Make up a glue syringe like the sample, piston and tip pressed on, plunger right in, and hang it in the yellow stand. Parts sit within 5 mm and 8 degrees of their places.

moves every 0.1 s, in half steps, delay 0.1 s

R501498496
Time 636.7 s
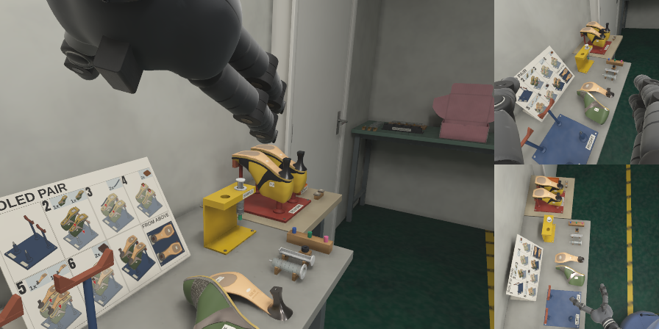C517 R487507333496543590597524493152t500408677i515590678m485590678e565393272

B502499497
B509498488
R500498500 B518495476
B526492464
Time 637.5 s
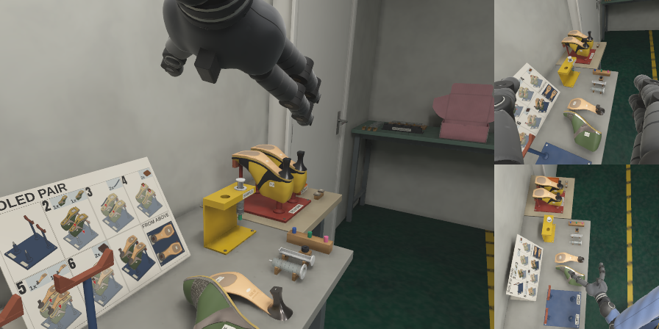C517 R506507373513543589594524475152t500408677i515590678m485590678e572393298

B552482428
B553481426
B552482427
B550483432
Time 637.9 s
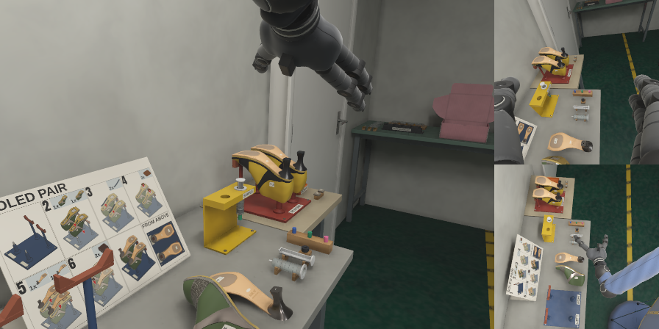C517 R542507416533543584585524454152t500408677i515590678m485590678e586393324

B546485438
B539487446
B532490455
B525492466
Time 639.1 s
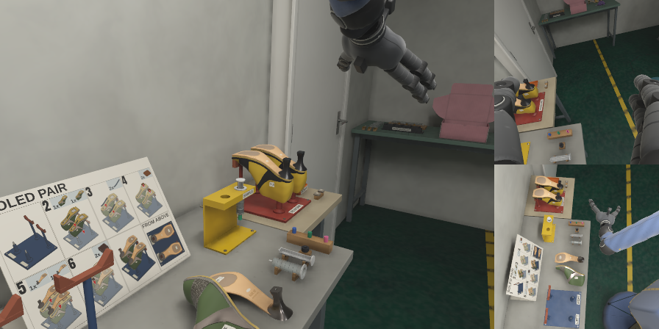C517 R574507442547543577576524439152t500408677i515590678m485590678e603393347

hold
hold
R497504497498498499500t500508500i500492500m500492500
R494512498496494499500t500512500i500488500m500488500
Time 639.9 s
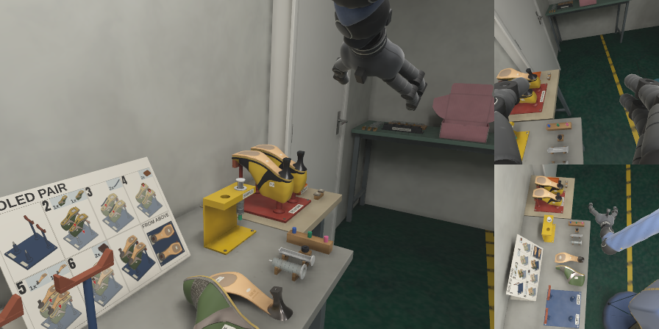C517 R571515442538548579584519449126t500424677i515572678m485572678e607394351

R479566500486466498500t500506500i500488500m500488500e535512543
R477568499486464498500t500507500i500488500m500488500e536514545
R475568498487462496500t500508500i500488500m500488500e538518550
R475570500489462496500t500508500i500489500m500489500e545526563
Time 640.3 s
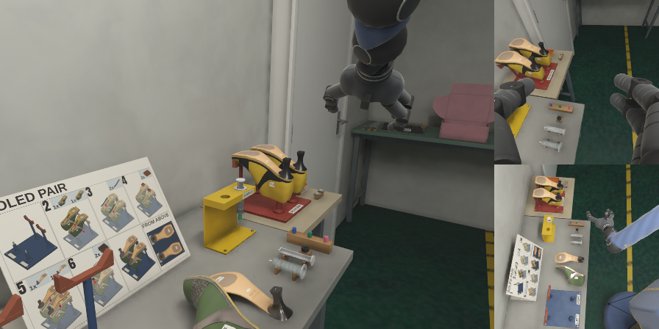C517 R566530442519555582595513470103t500432677i515558678m485558678e614397360

R475570500490460497500t500509500i500495500m500495500e565546592
R477570501490460497500t500509500i500496500m500496500e576556602
R479570501492462498500t500510500e568554589
R477570501494462498500t500499500i500498500m500498500e558552575
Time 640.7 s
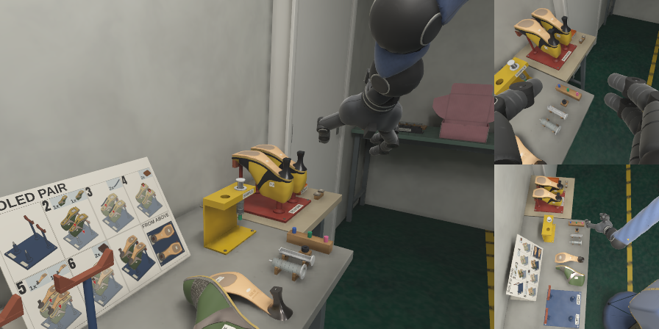C517 R560545443498560580600509496086t500443677i515552678m485552678e626406377

R475570498497460497500t500506500i500492500m500492500e561554572
R475570500497458497500t500504500i500499500m500499500e568560575
R474570502499458497500t500509500i500495500m500495500
R476570503498460499500t500502500i500503500m500503500
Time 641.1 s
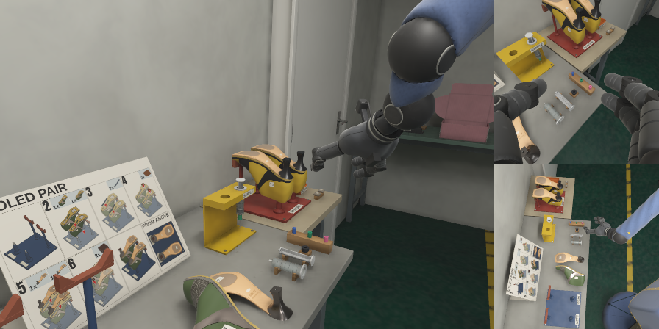C517 R554562444475562575596506528075t500450677i515547678m485547678e637417391

R477572501500460500500
R476570503502460501500t500498500e601592572
R472568502504458501500e601596566
R470564501504458501500
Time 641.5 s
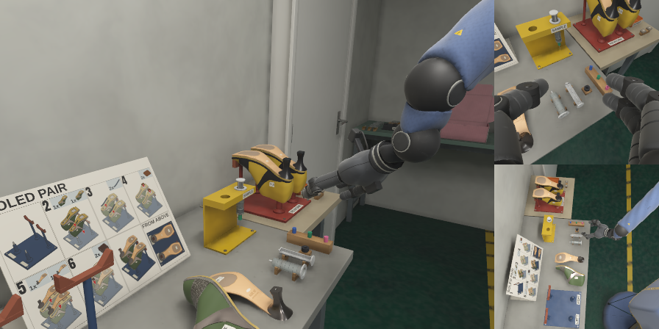C517 R549576444458561567587505550079t500448677i515550678m485550678e653434405

R468558502506458502500e611616559
R467554504508460502500e624642559
R467550504507460504500e622654552
R468546507509462505500e607646539
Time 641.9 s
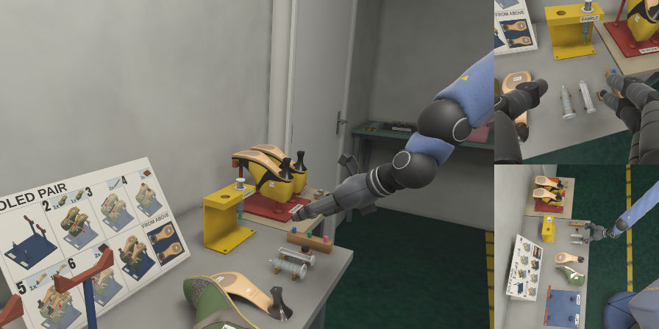C517 R543588445441558556570502572080t500448677i515550678m485550678e674459416

R469538505508466507500e590632527
R474530502506472506500e570612516
R481518500505480504500e548576509
R488510498503488503500e526544504
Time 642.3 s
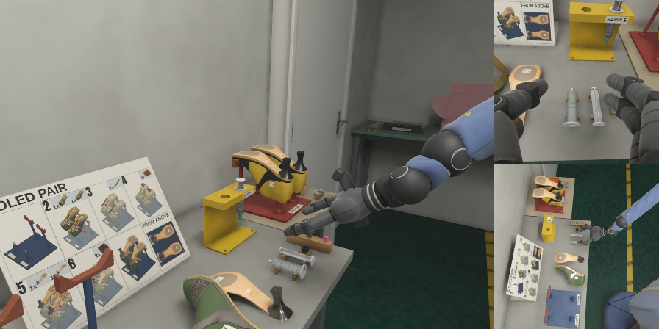C517 R538595446430554546555500584080t500448677i515550678m485550678e686480420

Re510520501
R496500499
hold
hold
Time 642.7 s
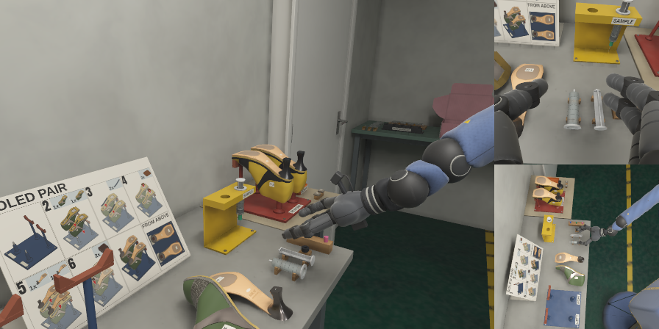C517 R537595446428553545553500585080t500448677i515550678m485550678e687482420

hold
hold
R497496495
R496496494
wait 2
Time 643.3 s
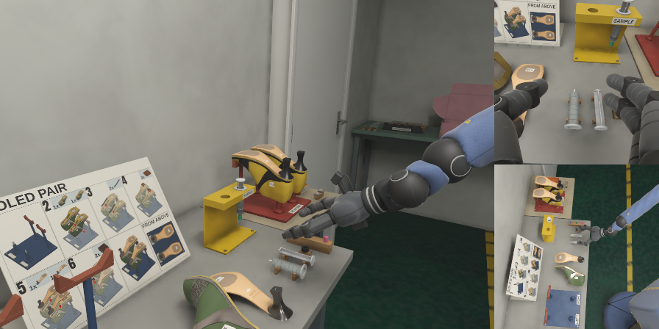C517 R537595446428553545553500585080t500448677i515550678m485550678e687482420

hold
R498502499501500496500t500508500i500492500m500492500
R496510499501500490500t500512500i500488500m500488500
R490522499498502480500t500512500i500488500m500488500
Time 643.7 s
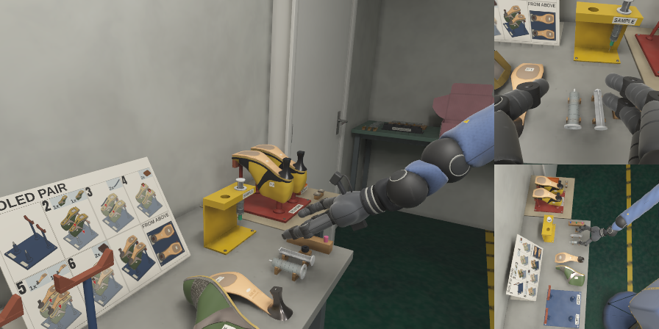C517 R536596446430555545553498585068t500454677i515544678m485544678e685480420

R486532498497504472500t500512500i500488500m500488500
R485540500496504467500t500502500i500498500m500498500
R487542502497504463500t500509498i500493499m500493499
R487544502496504461500t500505500i500495500m500495500
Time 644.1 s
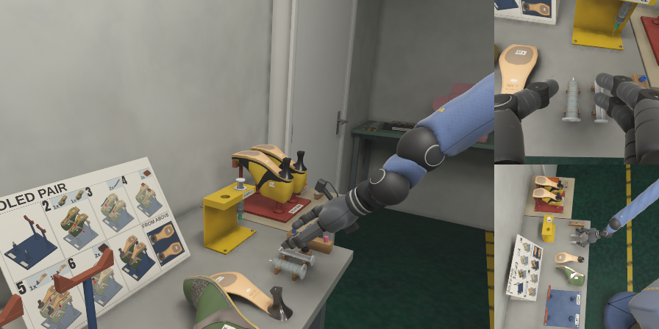C517 R534605446444570544553490584050t500464677i515536678m485536678e667472422

R487544502496504461500t500509498i500494499m500494499e388486502
R487542502495504465500t500501500i500498500m500498500e412514505
R489540503495504471500t500505499i500496499m500496499e427524506
R491538503495504482500t500510497i500491498m500491498e442522504
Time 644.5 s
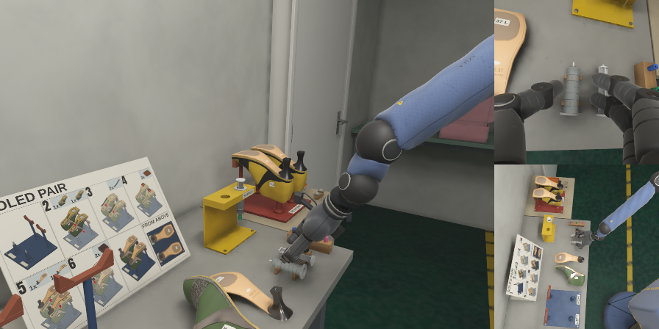C517 R532616447464583542551480584035t500472675i515529677m485529677e648472422

R491536503499502489500t500501500i500499500m500499500e458526505
R492532504t500495502i500503501m500503501e477526505
R492526504
R495518503
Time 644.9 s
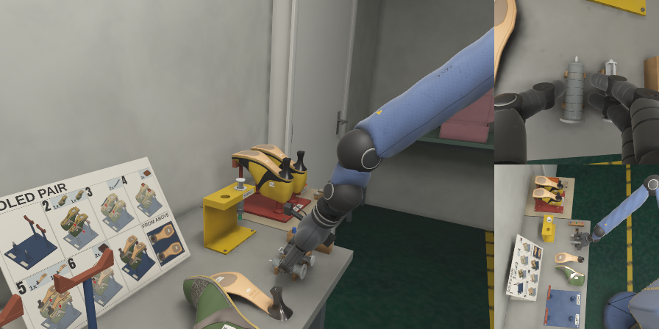C517 R531622449467584542551479583037t500470676i515529678m485529678e642477423

R498512499
R498504499
hold
hold
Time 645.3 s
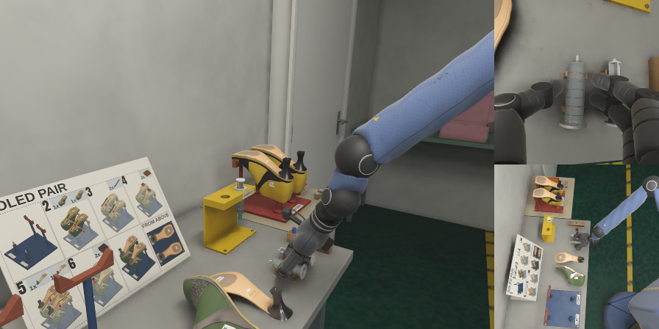C517 R531624449467584542551479583039t500469677i515530678m485530678e641478423

hold
Rt500505500i500496500m500496500
R499498497
Rt500505500i500496500m500496500
Rt500505500i500496500m500496500
Rt500505500i500496500m500496500
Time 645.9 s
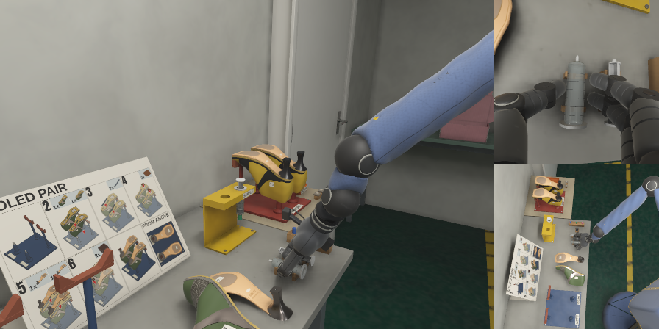C517 R531624449467584542551479583030t500474677i515526678m485526678e641478423

Rt500505500i500496500m500496500
Rt500505500i500496500m500496500
Rt500500499i500496500m500496500
Rt500500499i500499500m500501500
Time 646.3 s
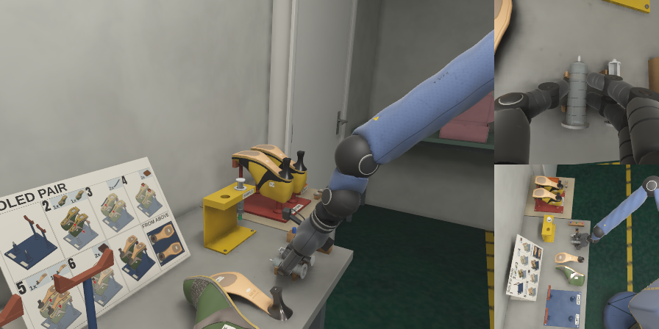C517 R531624449467584542551479583022t500478677i515522678m485523678e641478423

Rt500509496i500495498m500495498
Rt500518493i500490496m500489496
Rt500523491i500485494m500484494
R499494497
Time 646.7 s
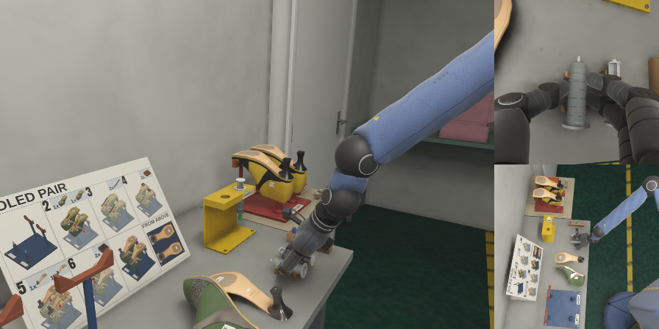C517 R531624449467584542551479583019t500480676i515521677m485522678e641478423

R499486497t500520492
R498474499499502502500m500484494
R500460500497504503500i500485494
R503452503493512508500
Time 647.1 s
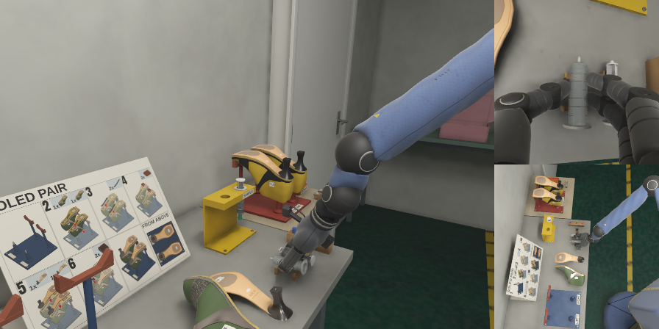C517 R531620449466584542552479583018t500481676i515521677m485522677e643475423

R506448508488524517500
R508450515481536527500
R512456523472546535500
R515462526466554540500e597538506
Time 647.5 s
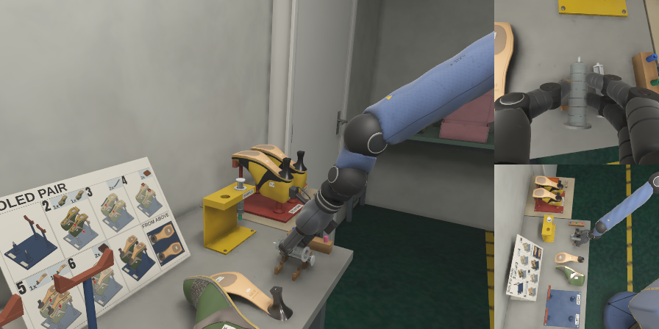C517 R532610451462583540569497572018t500481676i515521677m485522677e657476423

R517464526463558543500e596544503
R515464526461558542500
R514466528462556540500
R516472528460556540500
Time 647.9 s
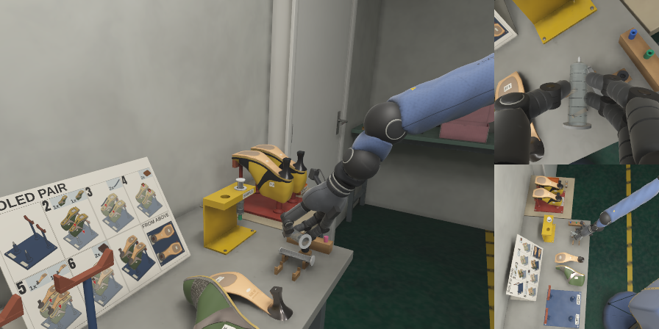C517 R536603457453581535587536534018t500481676i515521677m485522677e676485423

R519478531458554539500
R522484536454554540500
R522490536452552537500e571566489
R521496538450552537500e561564488
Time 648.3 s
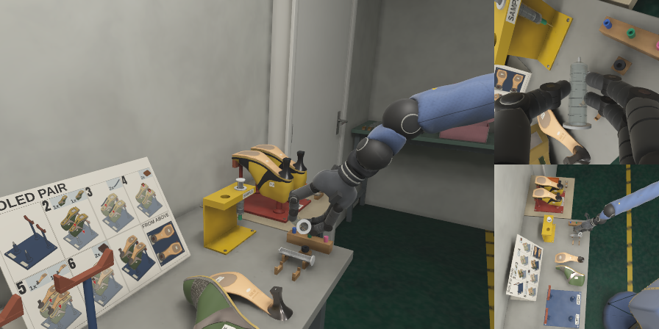C517 R540599464444577531576562484018t500481676i515521677m485522677e691497421

R521496538450550537500
R521496538449550534500
R525496540447550533500
R523498539445548533500
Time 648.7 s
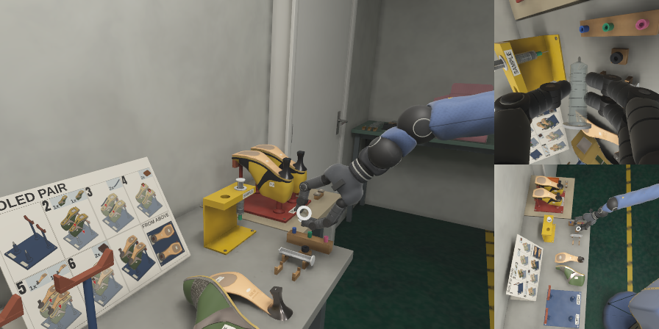C517 R545598473435572526545563437018t500481676i515521677m485522677e702510418

R523498539443546532500
R521496538442546530500
R521498538441544527500e524556485
R517502533443540526500e519550485
